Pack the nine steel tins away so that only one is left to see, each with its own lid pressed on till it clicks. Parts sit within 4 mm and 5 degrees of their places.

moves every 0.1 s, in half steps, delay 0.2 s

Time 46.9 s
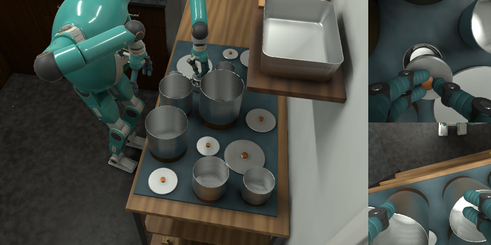C553 R461736477500600500535500594082t500450646i512549647m488549647e398682438 L520780532502600493426506567004t500511645i512492646m488489647e509697606

L499510496
L500508500
L500506500
L500504498
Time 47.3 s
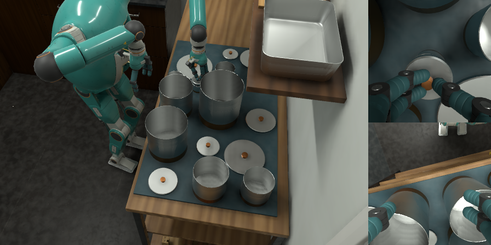C553 R461736477500600500535500594082t500450646i512549647m488549647e398682438 L520782530502600491426508567004t500511645i512492646m488489647e509699605

L499502496
L499502494502500500500
L499502494506500499500
L499502494510500498500
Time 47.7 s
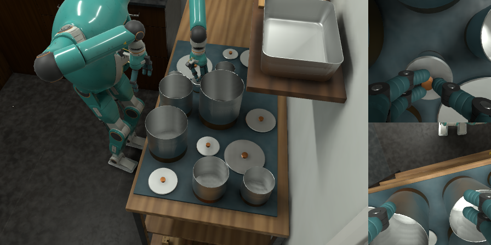C553 R461736477500600500535500594082t500450646i512549647m488549647e398682438 L520783529502600492426507567004t500511645i512492646m488489647e509699604

L499504494514500498500
L499504496512500498500
L498504500508500499500
hold
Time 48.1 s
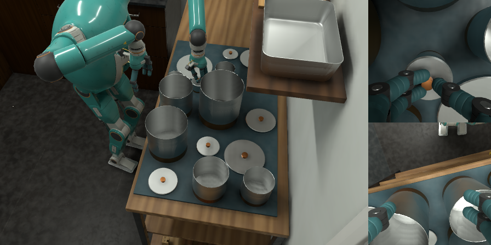C553 R461736477500600500535500594082t500450646i512549647m488549647e398682438 L520784528504600500426503568004t500511645i512492646m488489647e508700598

hold
hold
hold
L500504500
L500508500
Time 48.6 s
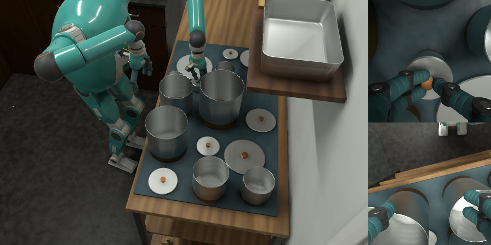C553 R461736477500600500535500594082t500450646i512549647m488549647e398682438 L519784528504600502426502568004t500511645i512492646m488489647e508700598

L500510500
L500510500
L500514500
L500518500
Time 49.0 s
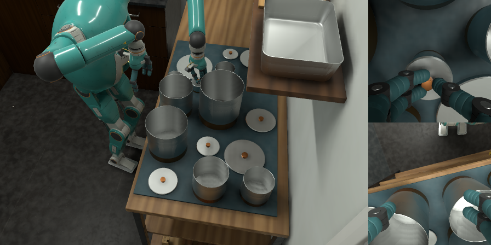C553 R461736477500600500535500594082t500450646i512549647m488549647e398682438 L519785528504600501426502568004t500511645i512492645m488489647e508700598

L500520500
L500522500
L500526500
L502500500
hold
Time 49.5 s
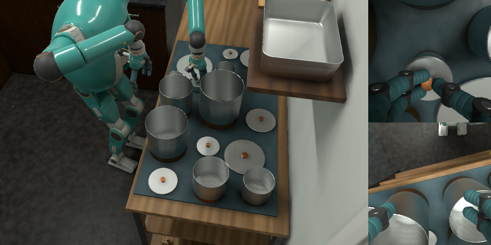C553 R461736477500600500535500594082t500450646i512549647m488549647e399682438 L519785528504600501426502568003t500511645i512492645m488489647e508701597

hold
R498498500 Lm500510497
hold
hold
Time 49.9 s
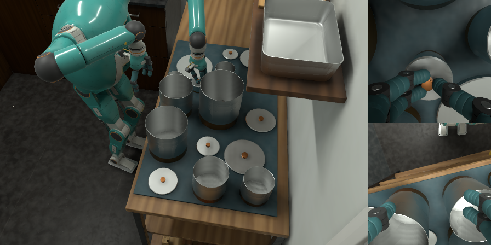C553 R461736477500600500535500594082t500450646i512549647m488549647e399682438 L519785528504600502427502568004t500511645i512493645m488489646e508701597

L500490500
L498474500
L492452501
L486436504500502500500
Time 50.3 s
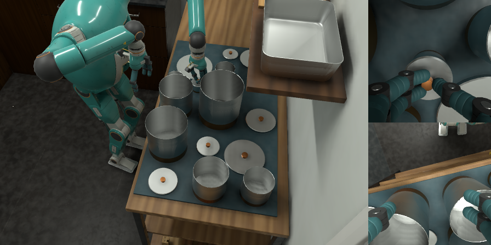C553 R461736477500600500535500594082t500450646i512549647m488549647e398682438 L519784528504600502426502568004t500511645i512492645m488489647e508701598

L476430504500504500500e490454514
L468436505500504500500e488454512
L461446506500504500500
L455458507500504500500
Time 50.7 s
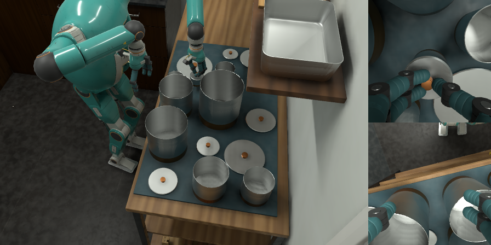C553 R461736477500600500535500594082t500450646i512549647m488549647e398682438 L516770529504600501428502569004t500511645i512492645m488489647e506691601

L449476508500504502500
L449492508500506502500
L459500507
L472502504500502500500
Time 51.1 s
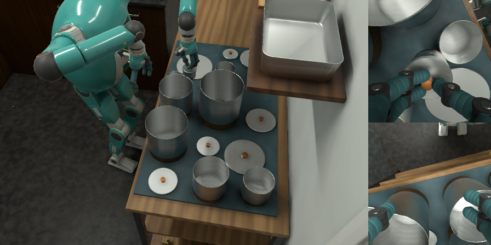C553 R461736477500600500535500594082t500450646i512549647m488549647e398682438 L507763531505600501430502571004t500511645i512492645m488489647e505686603

L486502502
hold
hold
hold
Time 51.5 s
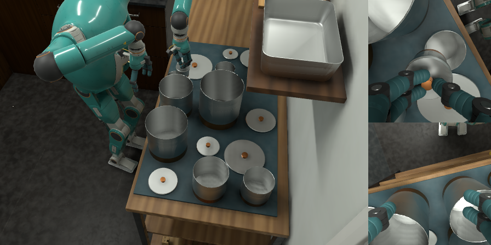C553 R461736477500600500535500594082t500450646i512549647m488549647e398682438 L500763532505600501431502572004t500511645i512492645m488489647e504685604

L488498502
L476498502502500498500e493486495
R500500500 L464500504e491482491
L458506505502500498500
L468522503501500496500
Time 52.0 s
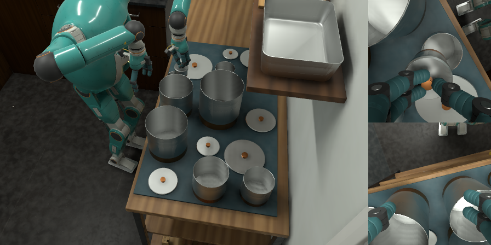C553 R461736477500600500535500594082t500450646i512549647m488549647e398682438 L497763532506600502431503573004t500511645i512492645m488489647e503683603

L482540501
L492552501502500498500
L498550500
L498538500
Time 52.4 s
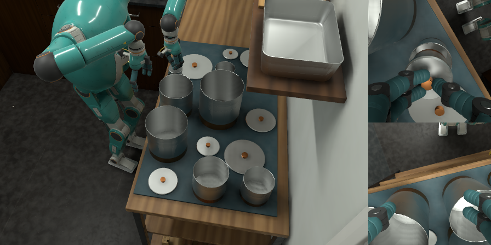C553 R461736477500600500535500594082t500450646i512549647m488549647e398682438 L491769533508600502431504572004t500511645i512492645m488489647e503685599

L498526500
L500512500i500505498m500511495
L500504500
hold
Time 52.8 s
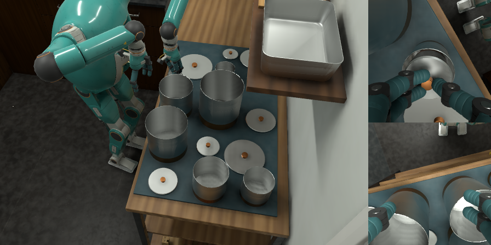C553 R461736477500600500535500594082t500450646i512549647m488549647e398682438 L491777533508600503431504572004t500511645i512492645m488489647e504689598

hold
hold
L500508500498502500500
L500518502e500502498
L500522502e501506496
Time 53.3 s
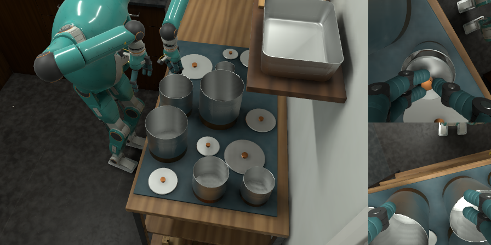C553 R461736477500600500535500594082t500450646i512549647m488549647e398682438 L491777533508600503431504572004t500511645i512492646m488489647e504689598

L500520500e501508496
L500520500
L502512500
L500510500
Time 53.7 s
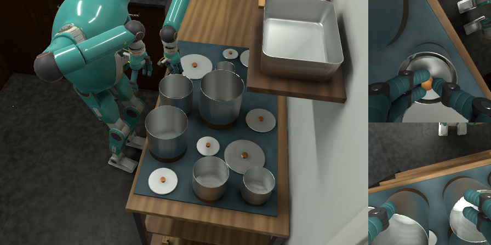C553 R461736477500600500535500594082t500450646i512549647m488549647e398682438 L491782533508600502432504573004t500511645i512492646m488489647e505690597

L500508500t500491497i500504499m500508497
Lt500497499i500501500m500503499
Lt500501500i500499500m500499500
Lt500502500i500498500m500498500
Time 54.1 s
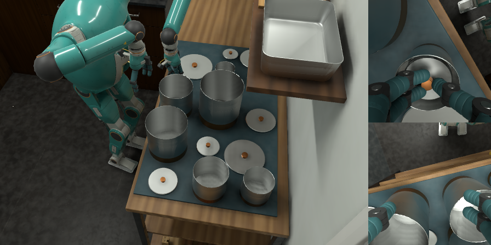C553 R461736477500600500535500594082t500450646i512549647m488549647e398682438 L491784533508600502432504573004t500511645i512492646m488489647e505692597

Lt500503500i500497500m500498500
hold
Lt500502500i500498500
Lt500502500
L500498500
L500490500
L500478500t500499500
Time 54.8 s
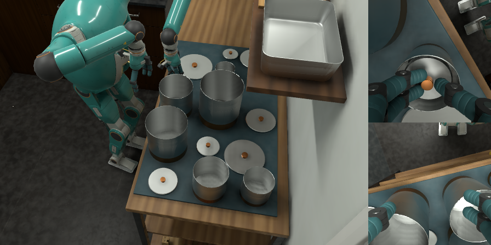C553 R461736477500600500535500594082t500450646i512549647m488549647e398682438 L491784533508600502432504573011t500515645i512489646m488486647e505692597

L500464500t500499500
L500458500i500498500m500500499
L500464500t500501500
L500474500
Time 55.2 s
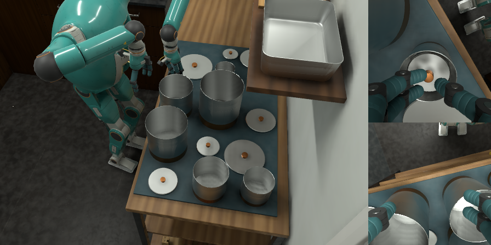C553 R461736477500600500535500594082t500450646i512549647m488549647e398682438 L491777533508600502432504573010t500514645i512488646m488486647e504688598

hold
L500496500
hold
hold
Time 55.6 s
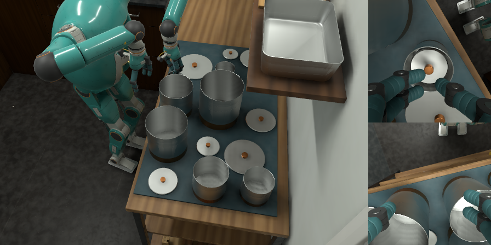C553 R461736477500600500535500594082t500450646i512549647m488549647e398682438 L491774533508600502432504573012t500515645i512487646m488486646e504687599

L502486500t500509500i500490500m500491500
L505474503
L519476515498498500500t500508500i500491501
L537488529m500496500e506492539
L560498545500500502500e511500555
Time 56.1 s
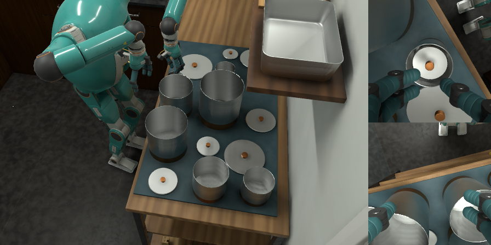C553 R461736477500600500535500594082t500450646i512549647m488549647e398682438 L492770534508600502432504573026t500523645i512479646m488479647e504685600

L574504557i500499500e515510567
L581506564500500502500e514514573
L583508566e511518569
L583508566498500502500e506516566
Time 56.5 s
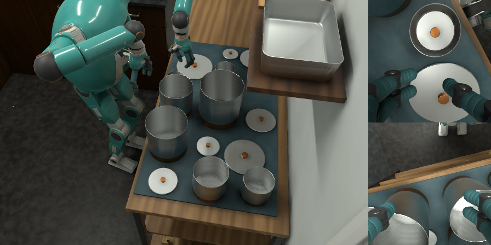C553 R461737477500600500535500594082t500450646i512549647m488549647e398682438 L508770545507600501431504573031t500525645i512476647m488477647e507686616

L583510566e504518560
L581512566501498504500e502520552
L583512564e501520546
L583518566500500502500e502522540
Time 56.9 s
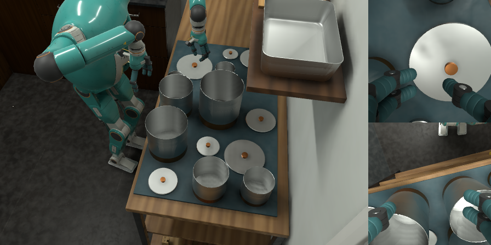C553 R461736477500600500535500594082t500450646i512549647m488549647e398682438 L523772557505600500431503573031t500525645i512476647m488477647e508689626

L581520564
L581520564500500502500
L579526562
L581530562500500502500
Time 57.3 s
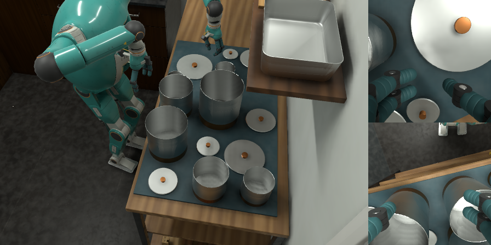C553 R461736477500600500535500594082t500450646i512549647m488549647e399682438 L541775571503600500431502572031t500525645i512476647m488477647e508694635

L576532559
L567530552500500500500e506528499
L556526544498498500500e507524493
L539518530
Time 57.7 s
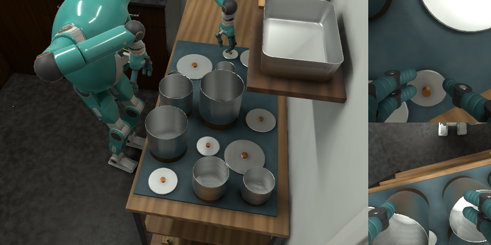C553 R461736477500600500535500594082t500450646i512549647m488549647e398682438 L558782584501600500431500572031t500525645i512476647m488477647e509701638

L524516521500500500500
L511508508
hold
hold
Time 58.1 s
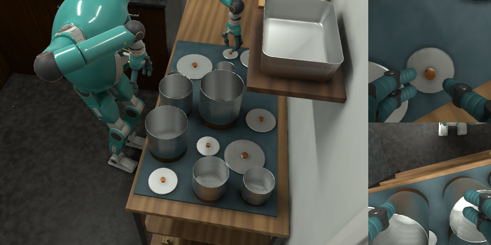C553 R461737477500600500535500594082t500450646i512549647m488549647e398682438 L565786590500600499431500572031t500525645i512476647m488477647e510706637

hold
L500514502t500496500i500504500m500504500
L503530504t500498500i500502500m500502500
L500536502t500493498i500506498m500506498
L500532500t500499500i500501500m500501500
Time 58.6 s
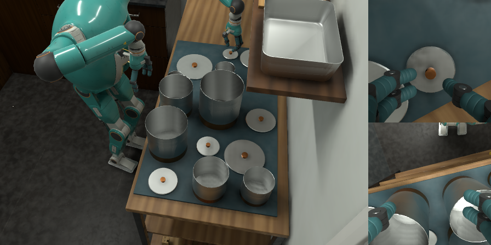C553 R461736477500600500535500594082t500450646i512549647m488549647e398682438 L566788590500600500431501572028t500523645i512478647m488478647e511708637

L500524500t500494499i500505499m500505499
L500518500t500501501i500500501m500500501
L500510500t500496499i500503499m500503499
Lt500502501i500499501m500499501
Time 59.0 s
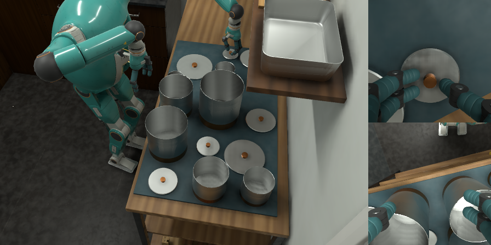C553 R461736477500600500535500594082t500450646i512549647m488549647e398682438 L566794590500600499431501572020t500519645i512481646m488482646e511711636

hold
Lt500497501i500503501m500503501
Li500505500
Lt500495500m500505500
Lt500495500i500506500m500505500
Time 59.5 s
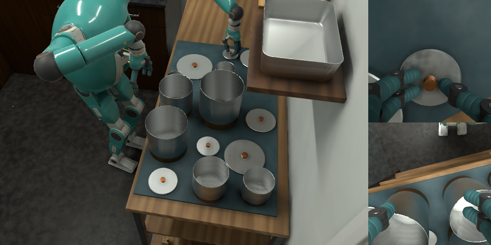C553 R461736477500600500535500594082t500450646i512549647m488549647e398682438 L566795590500600499431501572019t500518645i512482647m488482647e511711636

Lt500495500i500505500m500505500
Lt500499500i500505500m500506500
Lt500501500i500503500m500500499
Lt500493497i500504498m500505498
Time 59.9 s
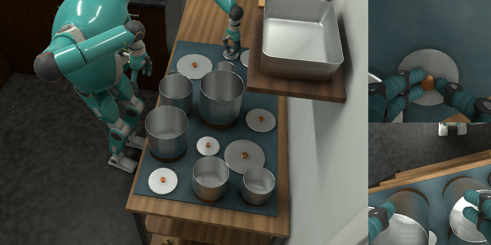C553 R461736477500600500535500594082t500450646i512549647m488549647e398682438 L566794590500600499431501572010t500514646i512488647m488487647e511711636

Lt500486494i500507496m500508496
Lt500482492i500510495m500512495
hold
Lt500486493m500513495
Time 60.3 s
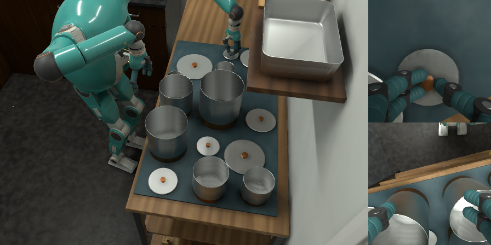C553 R461736477500600500535500594082t500450646i512549647m488549647e398682438 L566794590500600499431501572007t500512645i512490646m488487647e511711636

Lt500486494i500510496
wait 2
L500486500
L495470497
L479464481
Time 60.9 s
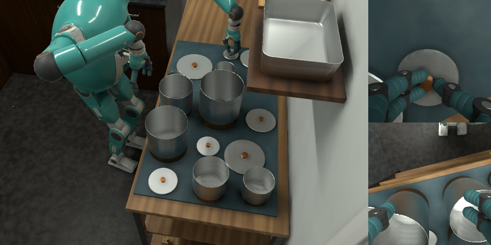C553 R461737477500600500535500594082t500450646i512549647m488549647e398682438 L566794590500600500431501572006t500512645i512490646m488488647e511711637

L458468464e496466501
L439468447e495460495
L427466437
L422466431
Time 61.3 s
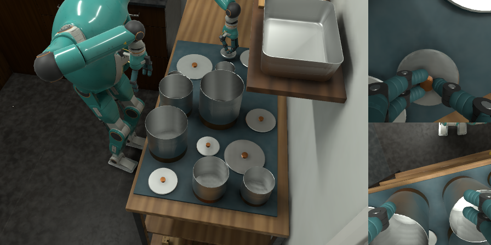C553 R461736477500600500535500594082t500450646i512549647m488549647e398682438 L560787585501600499431501572006t500512645i512490646m488488647e510706637

L420468432
L422470431
L422470431e499470468
L420472430e498468460
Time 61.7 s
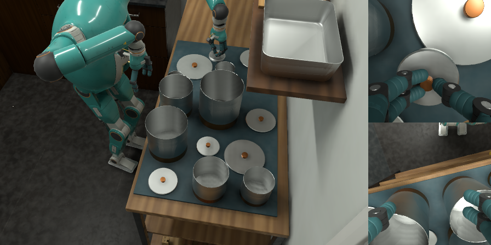C553 R461737477500600500535500594082t500450646i512549647m488549647e398682438 L543780571501600500431501572006t500512645i512490646m488488647e509699635

L420474432e497474456
L420478430e496478452
L418486430500502502500e497484446
L420490430e497488442
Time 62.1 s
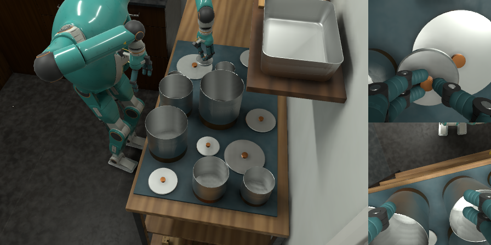C553 R461736477500600500535500594082t500450646i512549647m488549647e398682438 L523774554501600500431501572006t500512645i512490646m488488647e509692624

L422490431e494488438
L427498439e492490440
L439502449498500500500
L458502462
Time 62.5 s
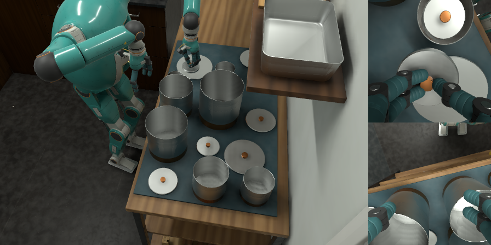C553 R461737477500600500535500594082t500450646i512549647m488549647e399682438 L506773540500600501431500573006t500512645i512490646m488488647e507689611

L474500476
L488500490
L497500496
hold
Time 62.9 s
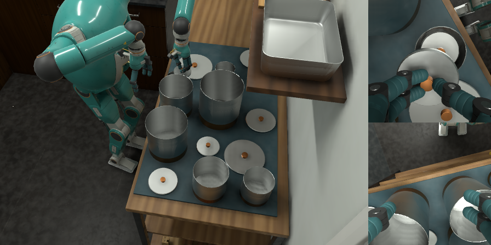C553 R461736477500600500535500594082t500450646i512549647m488549647e398682438 L500773535500600500431500573006t500512645i512490646m488488647e506689605

hold
L492502499500500502500
L483504497499500504500
L475510496497500507500i500509497
L471514495
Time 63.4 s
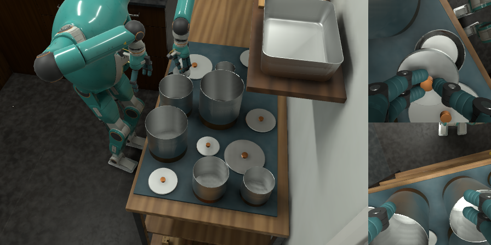C553 R461736477500600500535500594082t500450646i512549647m488549647e398682438 L498773534499600499431500573006t500512645i512490646m488488647e507689605

L475512494499500504500
L483508495
L492508499
L496508501
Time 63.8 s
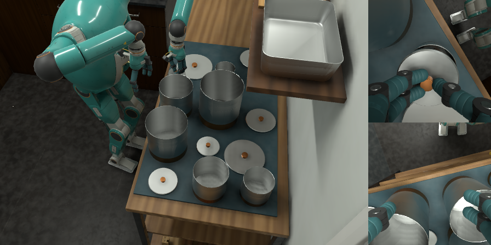C553 R461736477500600500535500594082t500450646i512549647m488549647e398682438 L493776533496600498431498573006t500512645i512490646m488487647e507691604

L500508500
L500508500
L498504500
L496502499
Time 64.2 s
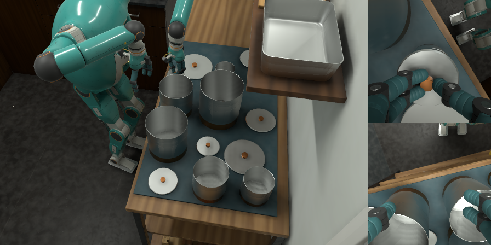C553 R461736477500600500535500594082t500450646i512549647m488549647e398682438 L493778533496600498431498573006t500512645i512490646m488487647e507692603

L494500499500500498500
L494502499501500496500
L496502499503500491500
L496504499502500489500
